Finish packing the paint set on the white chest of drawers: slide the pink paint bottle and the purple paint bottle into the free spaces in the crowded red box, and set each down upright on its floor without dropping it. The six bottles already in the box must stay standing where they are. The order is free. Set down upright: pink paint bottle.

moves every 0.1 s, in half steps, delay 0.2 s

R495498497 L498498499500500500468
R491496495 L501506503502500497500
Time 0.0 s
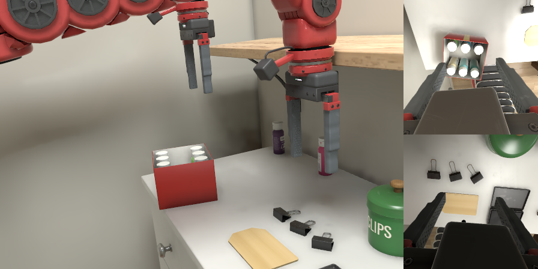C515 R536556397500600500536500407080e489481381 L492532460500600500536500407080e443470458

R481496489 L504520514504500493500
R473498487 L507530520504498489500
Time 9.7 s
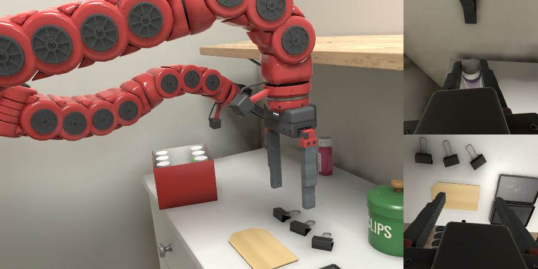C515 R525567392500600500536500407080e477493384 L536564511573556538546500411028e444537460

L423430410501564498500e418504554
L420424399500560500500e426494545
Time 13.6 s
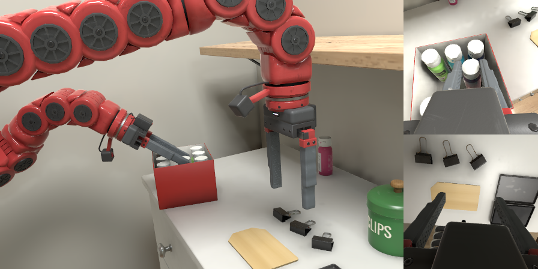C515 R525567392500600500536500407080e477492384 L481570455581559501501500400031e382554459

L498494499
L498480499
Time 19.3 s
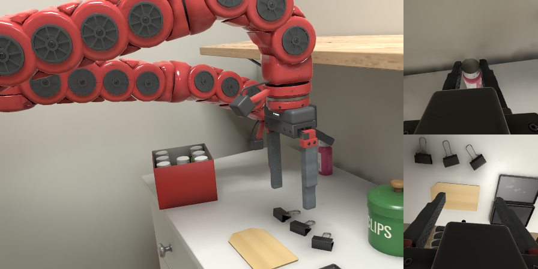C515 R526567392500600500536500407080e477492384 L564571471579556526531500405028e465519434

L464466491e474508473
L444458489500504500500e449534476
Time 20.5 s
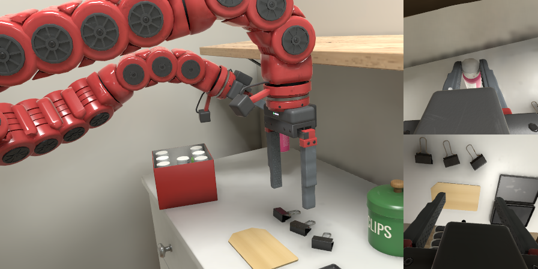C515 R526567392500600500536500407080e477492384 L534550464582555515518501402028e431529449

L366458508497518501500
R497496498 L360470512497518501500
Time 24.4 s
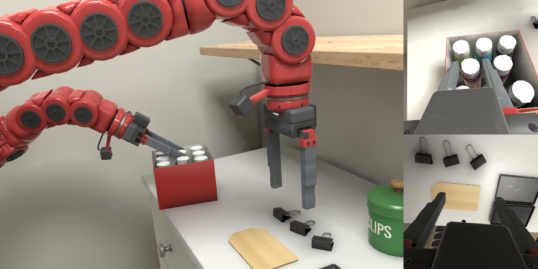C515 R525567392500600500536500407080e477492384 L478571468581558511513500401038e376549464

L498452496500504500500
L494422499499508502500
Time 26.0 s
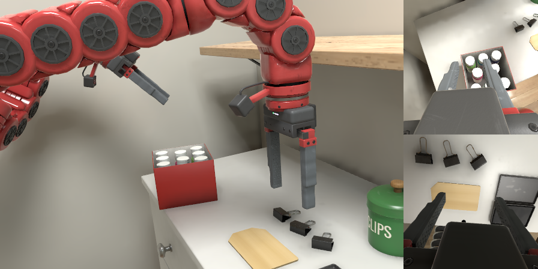C515 R525567392500600500536500407080e477493384 L472537471569572501502500400038e388518482

hold
hold
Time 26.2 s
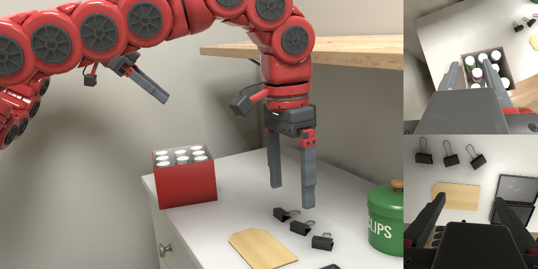C515 R525567392500600500536500407080e477493384 L472537471569572501502499400038e388518482

hold
hold
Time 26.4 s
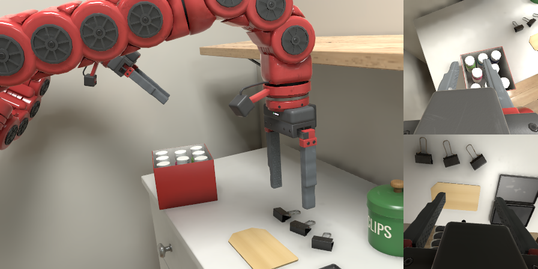C515 R525567392500600500536500407080e477493384 L472537471569572501502499400038e388518482

hold
hold
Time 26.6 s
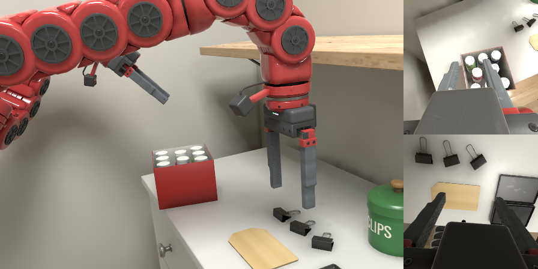C515 R525567392500600500536500407080e477493384 L472537471569572501502499400038e388518482

hold
hold
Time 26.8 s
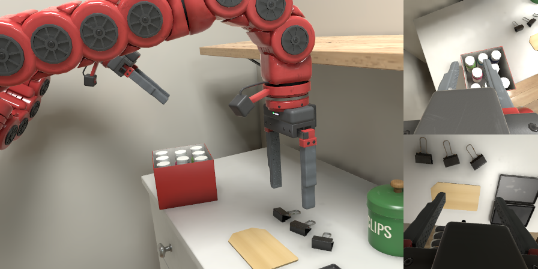C515 R525567392500600500536500407080e477493384 L472537471569572501502499400038e388518482

hold
hold
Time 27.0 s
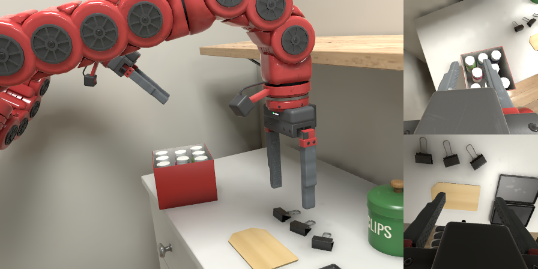C515 R525567392500600500536500407080e477493384 L472537471569572501502499400038e388518482

done
